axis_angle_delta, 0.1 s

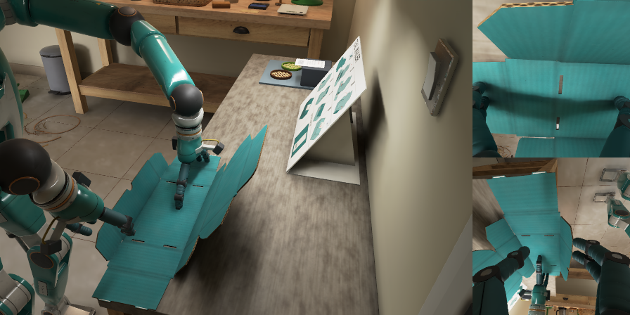R 508 -158 898, 9 45 -89, -100 0 -10, 67, tips 0 -43 146, 12 41 146, -12 41 147. L 567 121 800, 1 1 -100, 2 -100 -1, 126, tips 0 98 129, 12 -97 132, -12 -97 132. Base. Camera 837 -563 1383, -18 80 -57, 97 24 2

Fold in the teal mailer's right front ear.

right position: 0.5 -3.4 -1.7; rotation: 0.96 0.23 0.12 14.6; gripper: 6.6; thumb: 0.0 0.0 0.0; index: 0.0 0.0 0.0; middle: 0.0 0.0 0.1
left position: -0.2 0.1 -1.6; rotation: -0.44 0.50 -0.75 1.2; thumb: 0.0 -0.8 0.6; index: 0.0 0.7 0.5; middle: 0.0 0.8 0.5
base: 0.0 0.0 0.0
